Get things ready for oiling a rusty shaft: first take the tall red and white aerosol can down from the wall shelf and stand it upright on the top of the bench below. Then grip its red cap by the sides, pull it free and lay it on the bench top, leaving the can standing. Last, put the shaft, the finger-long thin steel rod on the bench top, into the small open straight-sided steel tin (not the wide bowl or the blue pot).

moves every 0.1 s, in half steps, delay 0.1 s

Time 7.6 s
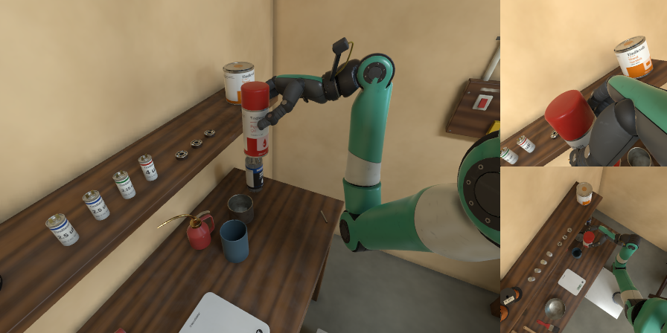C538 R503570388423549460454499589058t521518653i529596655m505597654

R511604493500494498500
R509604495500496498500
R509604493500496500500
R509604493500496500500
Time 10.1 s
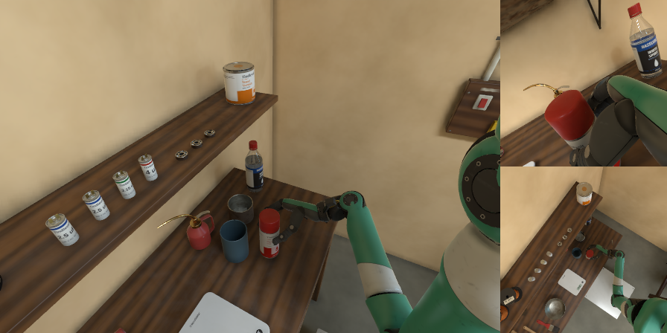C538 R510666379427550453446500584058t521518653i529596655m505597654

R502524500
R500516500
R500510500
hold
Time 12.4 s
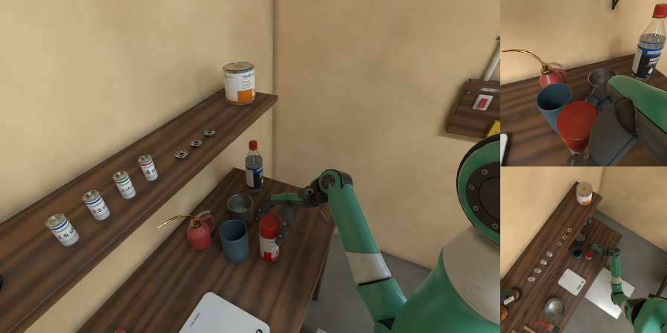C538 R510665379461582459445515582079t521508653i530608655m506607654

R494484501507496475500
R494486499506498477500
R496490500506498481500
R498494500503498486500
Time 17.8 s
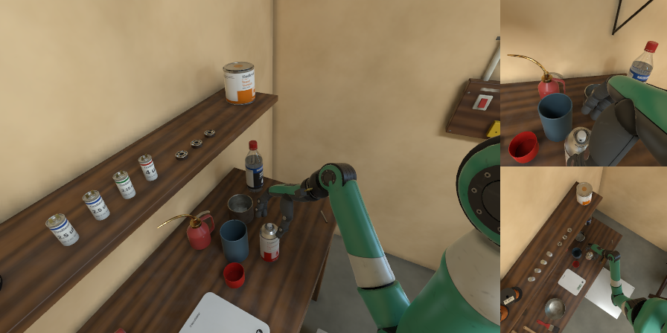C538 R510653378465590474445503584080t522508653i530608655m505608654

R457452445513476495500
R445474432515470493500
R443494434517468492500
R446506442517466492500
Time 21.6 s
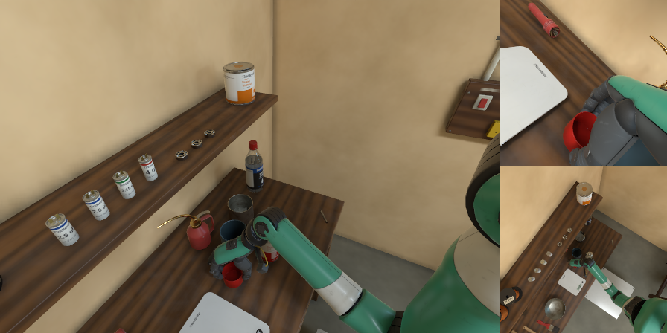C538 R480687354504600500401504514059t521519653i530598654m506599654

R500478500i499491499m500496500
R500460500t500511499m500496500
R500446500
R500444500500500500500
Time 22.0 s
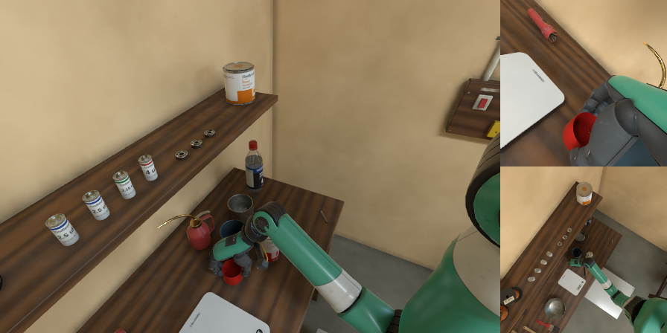C538 R480681354503600500401503514057t521520653i530597654m506597654

R500454500
R500470500
hold
R500498500
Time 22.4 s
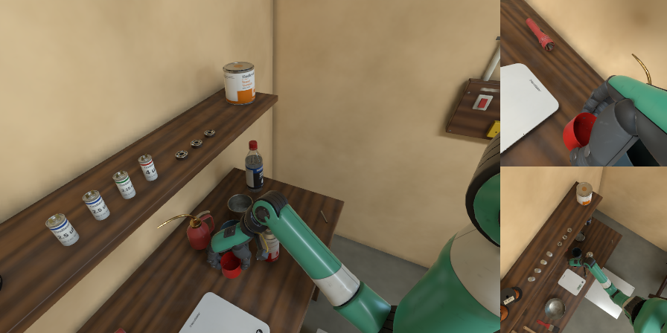C538 R480672354503600500401503514056t521520653i529597654m506597655

hold
hold
R498482496
R497462490
R496438483500500502500
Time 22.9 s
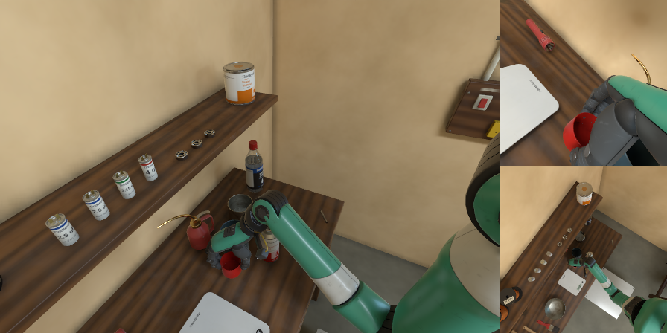C538 R480671354503600500401503514056t521520653i529597654m506597655

R494418479500500504500
R492404481
R497404490498502502500
R514418522498506502500
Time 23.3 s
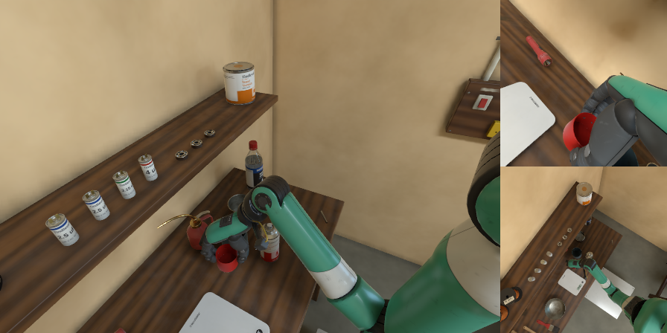C538 R479654350501600500401501514056t521520653i529597654m506597655

R530436555500508502500
R540462579500508500500
R545482589498508498500
R544490595498510498500
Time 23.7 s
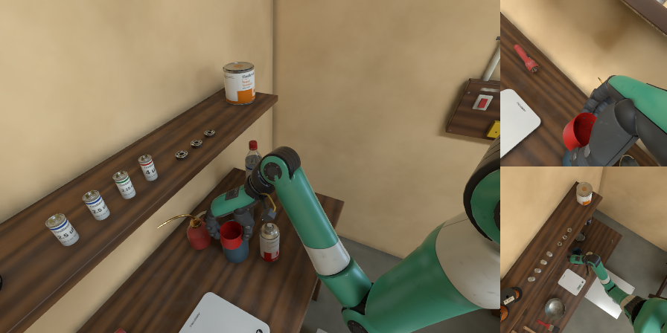C538 R484640360499600500402499519056t521520653i529597654m506597655

R546492595500510498500
R547492593502510498500
R547492593502510498500
R545490593502508500500
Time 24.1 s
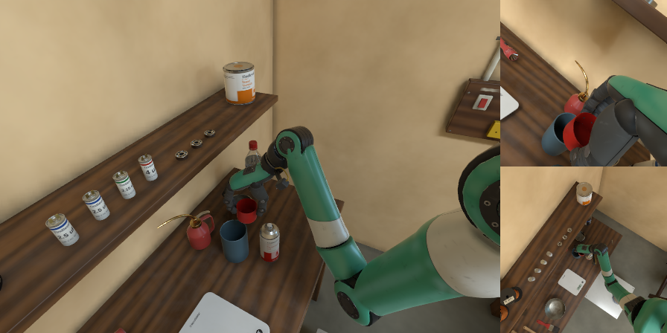C538 R494638381500600499403500526056t521520653i529597654m506597655

R547492593502508500500
R551506588502508498500
R556524576
R557550550502498498500
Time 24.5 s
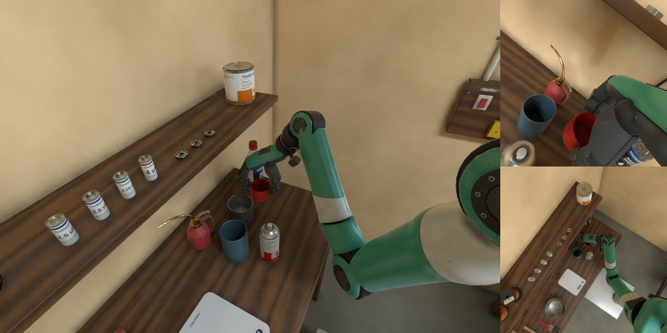C538 R505637401500600499405500532056t521520653i529597654m506597655

R554574522502492498500
R548588499500490496500
R544592486500488496500
R544594482500486496500
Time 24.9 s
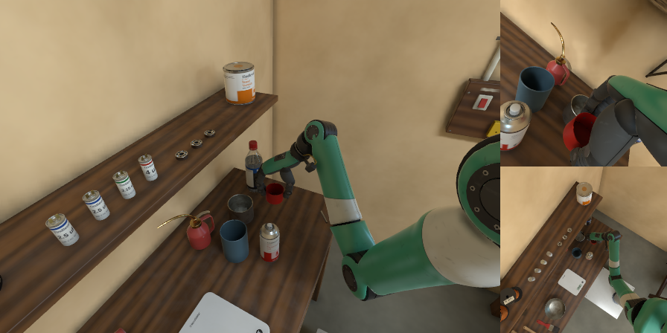C538 R517652408501600499404501527056t521520653i529597654m506597655

R544594482500486498500
R540590484500488498500
R536584486500488498500
R525570491500492498500
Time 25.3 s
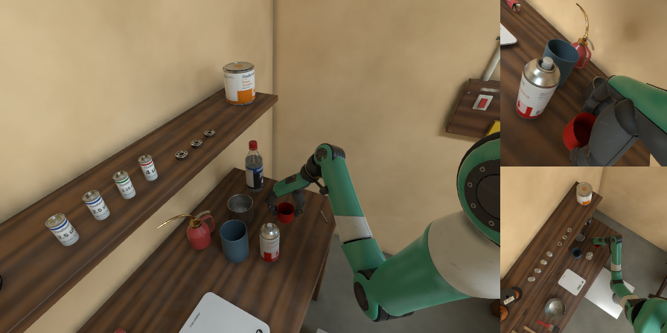C538 R526673404502600499402503517056t521520653i529597654m506597655

R513554493
R504540496502498498500
R500528500
R500514500
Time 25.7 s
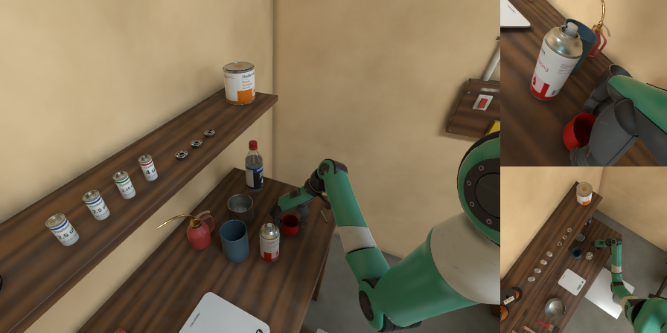C538 R530686402503600499401503513056t521520653i529597654m506597655

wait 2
Rt500505500i500496500m500498500
Rt500499500i500500501m500499500
Ri500501500m500501500
Rt500499500i500501500m500502500
Rt500499500i500502499m500503500
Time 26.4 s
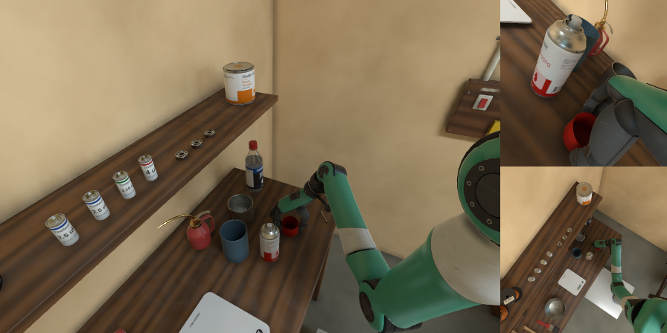C538 R530688402504600500401504513060t521518653i530599655m506598655

Rt500498500i500503500m500503500
Rt500490500i500509500m500508500
Rt500490500i500509500m500508500
Ri500505500
hold
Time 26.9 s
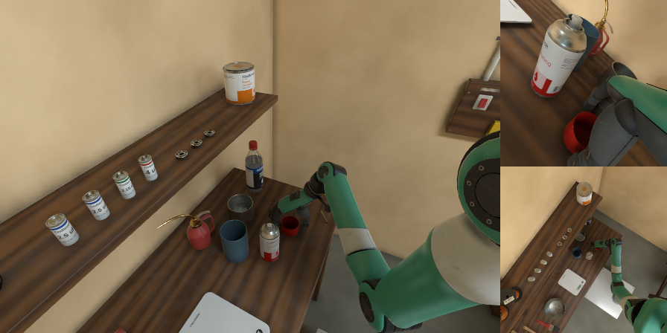C538 R530688402504600500401504513078t521509653i530608654m506607655

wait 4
R500492500
R500476500
R498458500
R498444500
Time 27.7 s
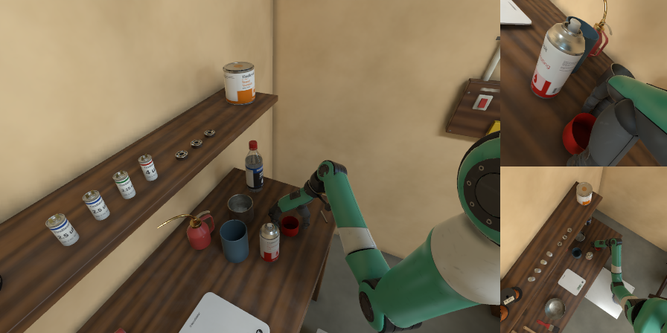C538 R530685402504600500401504513080t521508653i530608654m506608655

R500444500
R500456500
R500472500
hold
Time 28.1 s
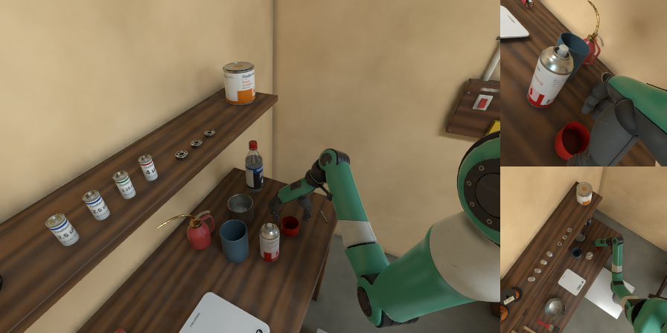C538 R530674402504600500401503513080t521508653i530608654m506608655

R500498500
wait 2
Ri500501500m500499500
Rt500495501i498506501m500485495
Rt500487501i495511501m501459475
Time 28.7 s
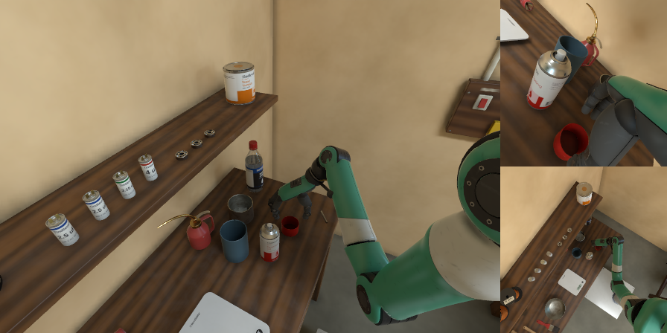C538 R530673402504600500401504513080t521508653i530609655m506608655

Rt501483499i493517499m502452454
Rt501485497m502467452
Ri497508498
Rt500496499
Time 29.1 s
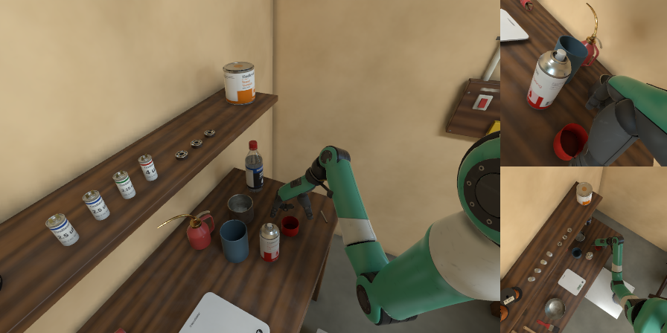C538 R530673402504600500401504513081t521490653i523626654m508557609

Rm501500493
hold
hold
R511496513496502502500t500505501i499494501
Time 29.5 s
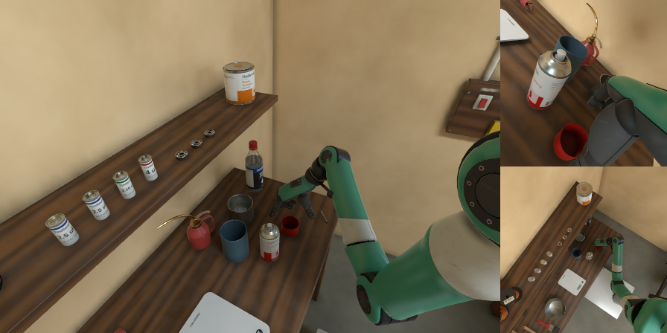C538 R530673402504600500401504513085t521486652i522628653m509554594

R523494529491502505500t500511501i499489501
R539494548485502507500t500512501i500488501
R552498560481504508500t500513500i500491499
R565506567477504508500t500512500i500491499
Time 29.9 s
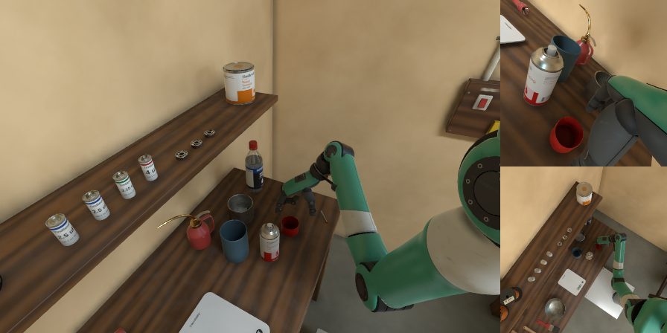C538 R535672408500600493401501514068t522497653i521616655m509554593

R574516566473504507500t500512500i500490498
R576526560473502505500t500511495i501488490
R575534554474502503500t501511487i503487482
R569540547476502502500t502509484i503489484
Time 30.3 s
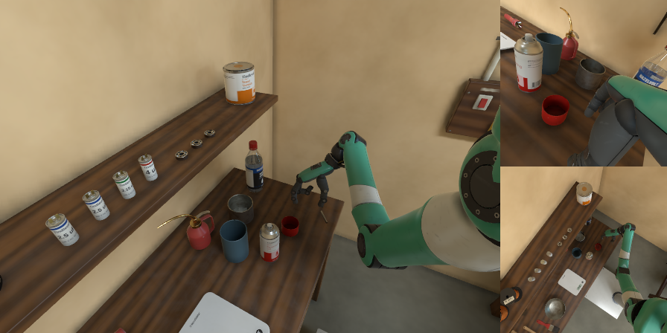C538 R550675421494596474401498516045t522512652i522601651m509554593

R562542539480500500500t502506486i502490491
R548532525486500499500t501509492i501490498
R531522515492500499500t500513496i501489500
R513512507i501495500
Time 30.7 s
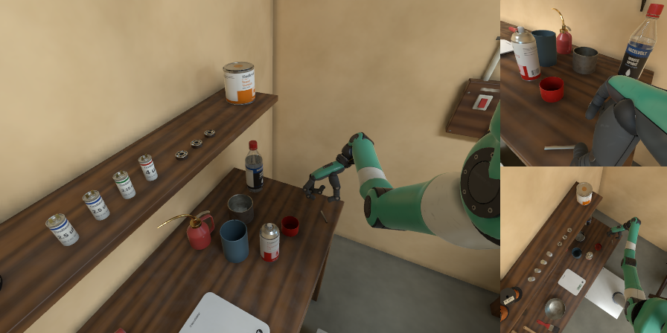C538 R563683429492590458401499517026t524524635i525586635m509554593

R504504502500500498500i500495500
Rt500505500i500497500
Rt500496500i500498499m500500499
Rt501501498i501493497m500500497
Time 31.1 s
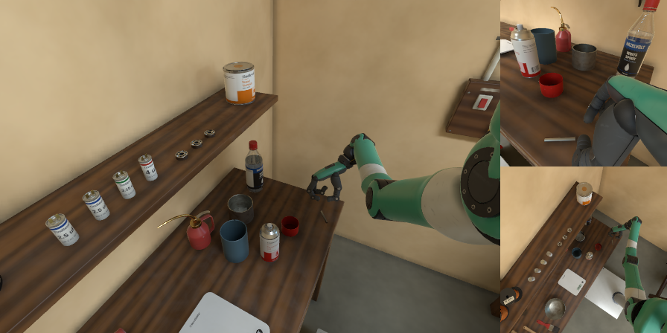C538 R565685430492590456401500517011t524535633i526579636m509554593

Rt500502500i500499500m499500500
Ri500501501m500500501
R500500498t500501501
R499508492t501503499i501497499m500500498
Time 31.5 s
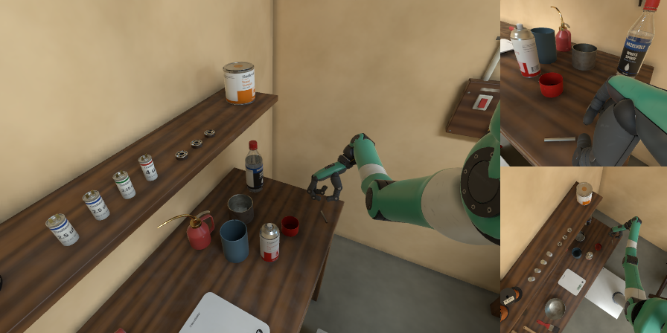C538 R565685430493590457401500517008t524536633i526576635m508554593

R498518484t500502500i500501500m499500500
R497530476500502500500m500500501
R499536474m500500501
R498536478
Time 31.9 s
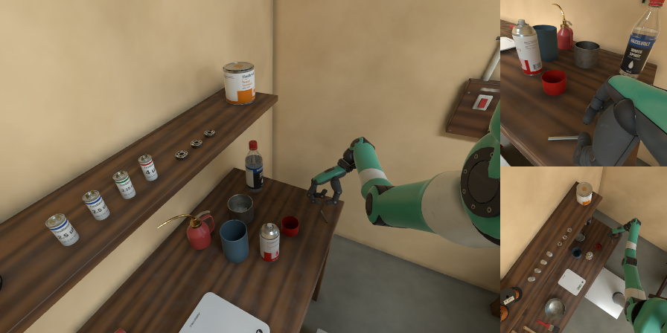C538 R565689427492590457402500518007t524539633i527577635m508554593

R499530488502500500500
R499526494
R500518498
R500510500
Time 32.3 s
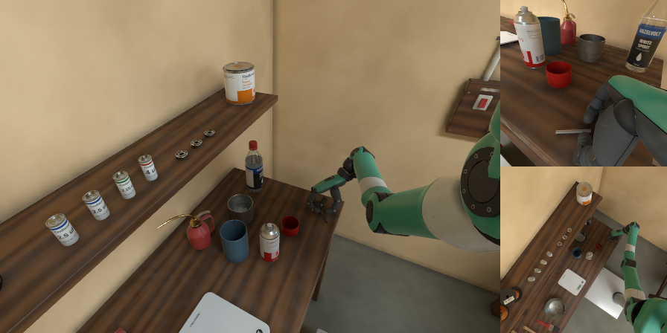C538 R564696423492590457402500518007t524539633i527578635m508554593

hold
hold
Rt499502501i500498500
Rt499504501i500496501
hold
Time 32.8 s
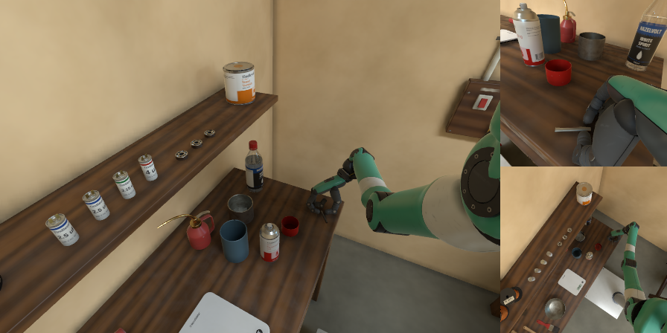C538 R565697424492590457402500518005t525540633i527577635m508554593

Ri501495500
Rt499503500i501495500
Ri501495500
Rt499503500i500495500
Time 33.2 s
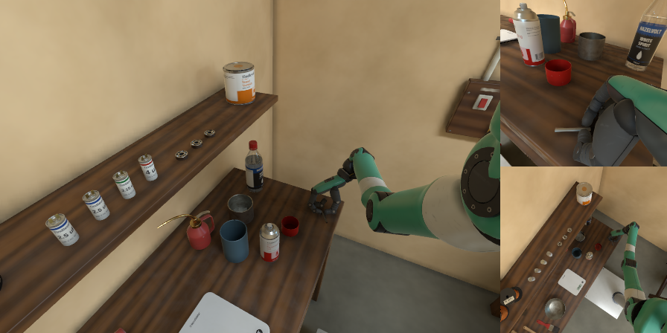C538 R565697424492590457402500518000t526543633i528571636m508554593

Rt499503501i500495500
Rt499499500i500499499
Rt499501499i500499498m500500498
R498504498t499502499i500498498m500499496
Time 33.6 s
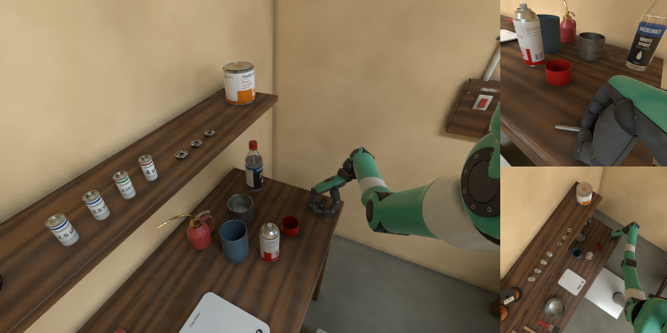C538 R565697424492590457402500518000t526544633i528568635m508554593

R498496498t499503499i500497499
R498488500t499504499m500500496
R500476500m500500496
R500464500t500502499i500498499m500500496
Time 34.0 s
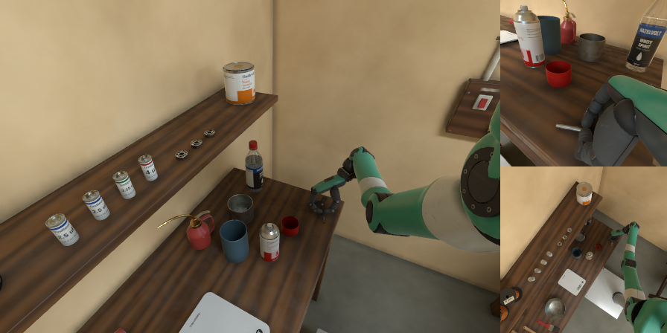C538 R564695424492590457402500518000t524545632i527567635m508554588

R500456500t500501500m500500496
R500452500m500501498
R500458500t500502499
R500468500t501503499i501497499m500501499
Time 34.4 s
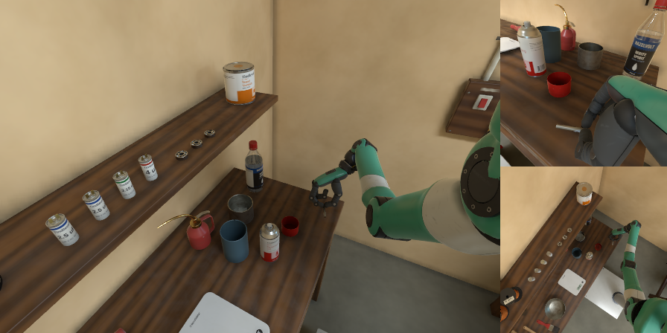C538 R564685424492590458402500518000t524545633i528567635m508554583

R500482500m500501498
Rt500502499i500498499
Rm500500501
Rm500499502
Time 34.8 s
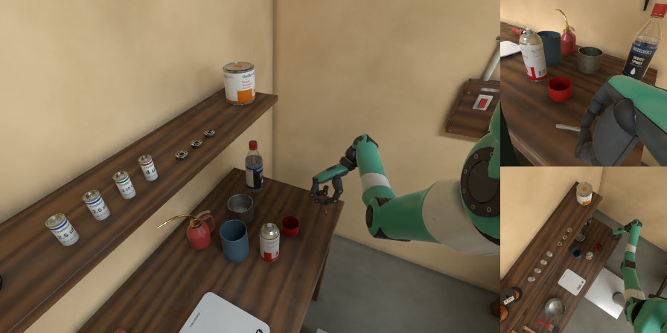C538 R564682424492590457402500518000t525545633i528567636m508556582

R498498500
R484492498504500498500m500500501
R468482499511500495500
R448470497519500490500
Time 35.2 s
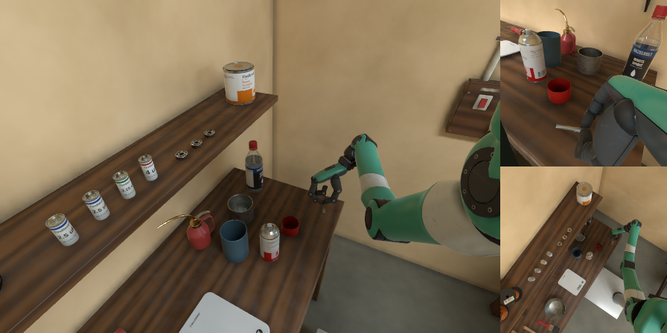C538 R562681423493591460402501518000t524545633i527567636m508555584

R428460495525500489500
R414452493530500487500t501502499
R406446494532500485500
R404444494534502485500t501503499i501497499m500500498
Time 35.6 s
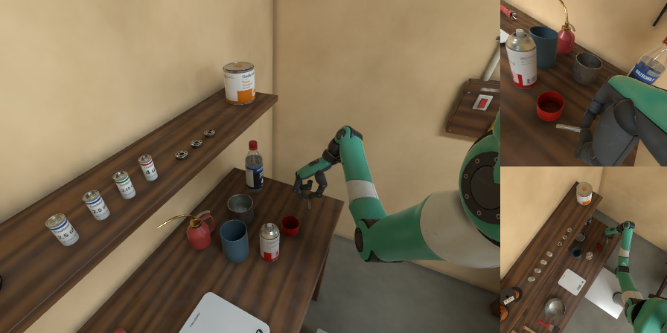C538 R546672423503598479402507519000t525545633i527567636m508555584

R406444494533504487500
R408448492533506489500m500500498
R406454494533508489500i500498498m500500498
R402472496533510487500t500502499m501500500
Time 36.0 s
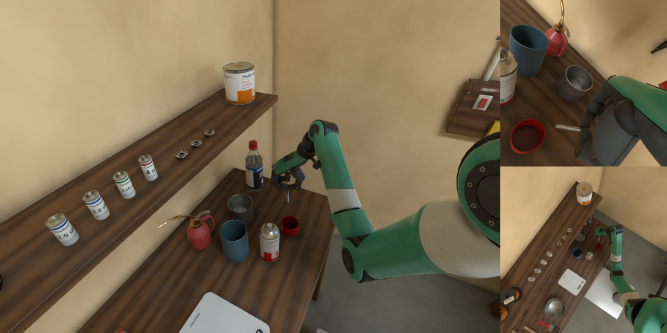C538 R526660423513599505404511525000t525545633i528567636m509555582

R398488497533512487500i500498499m500500501
R394502497533512489500m500500502
R394508497533512489500t501503499m500500501
R404512498531512489500i501497498m500500499
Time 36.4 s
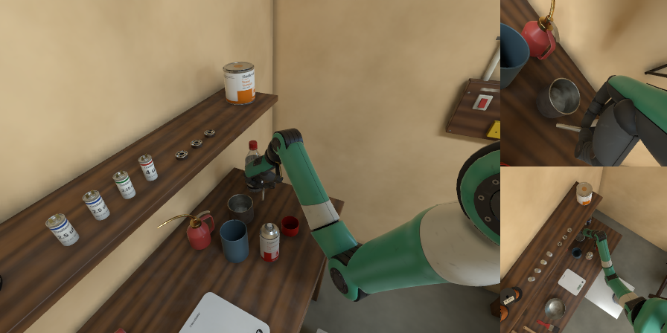C538 R503657424524593527408513537000t525545633i527567636m509555583

R416512499529510493500t501504498i501496498m500501497
R438512500521506494500
R458510500513504495500
R480506502t500505498i500495498m500500499
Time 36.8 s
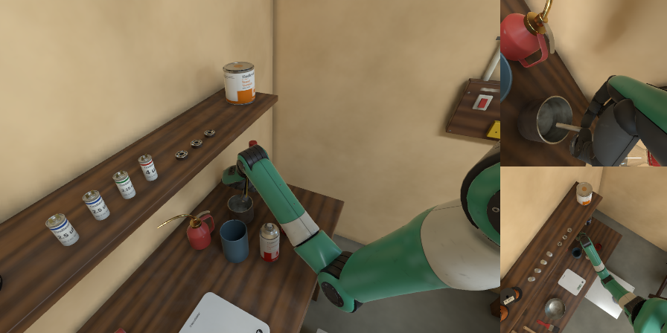C538 R487659424533585541412512546000t525545633i528567636m509556580

Rt500504498i500496498m500500499
R502500500502500502500
Rt500502499i500498498m500500501
Rm500499503
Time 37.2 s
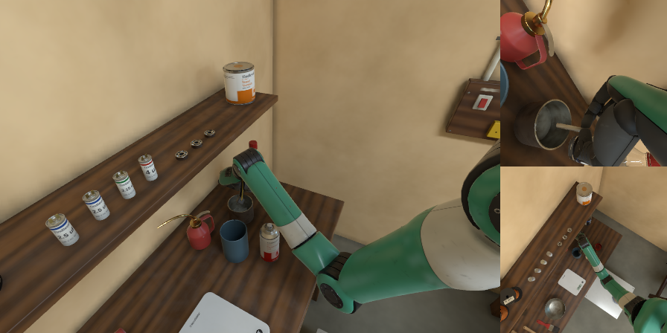C538 R486660424533584542412510547000t525545633i527567636m509556579

R500502500m500499504
R502518500500498500500m500499504
R506534501
R508544501
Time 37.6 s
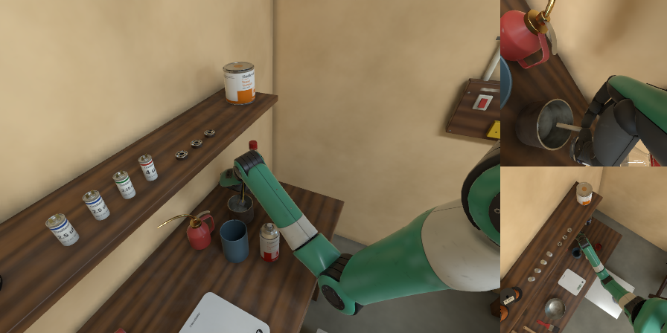C538 R486662424532584543412510546000t525545633i527568636m509554584

R504548500
R502546500
R500540500
R500534500
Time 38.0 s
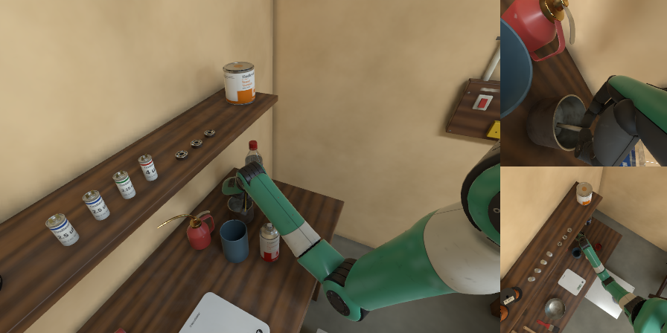C538 R487672424532584543412511546000t525545633i527568636m509554584

R500530500
R500518500
Ri500497499
hold
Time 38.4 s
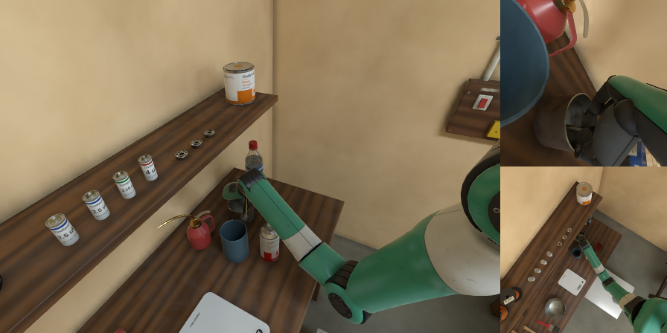C538 R487678424532584543412510546000t525545633i527568636m509554584

hold
Rt500501499i500499499
Rt500501500i500500499
Rt500499500i500501500
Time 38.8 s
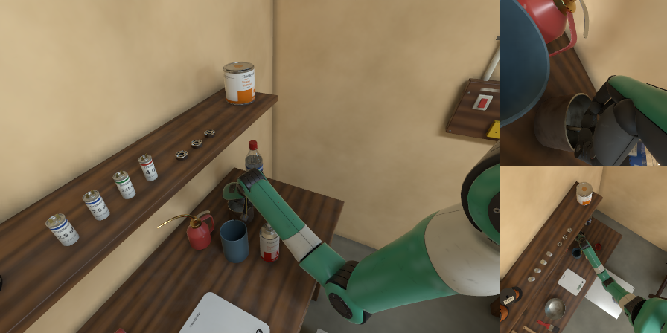C538 R487678424532584543412510546000t525545633i527567636m509554584

Rt500498500i500502500
Rt500497500i500503500
Rt500494500i499508500m500500503
Rt500494500i499508500m500500505
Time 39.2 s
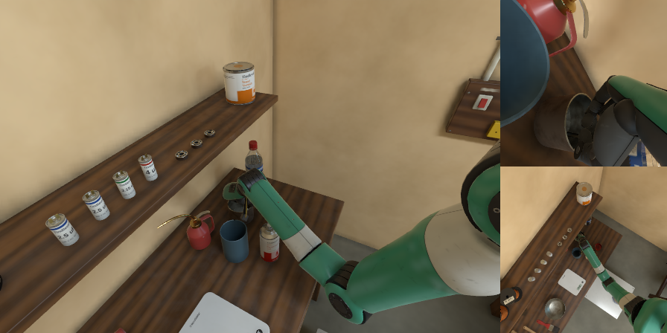C538 R487678424532584543412510546000t525543633i527570636m509554584

Rt500497500m500500506
Rm500500505
hold
hold
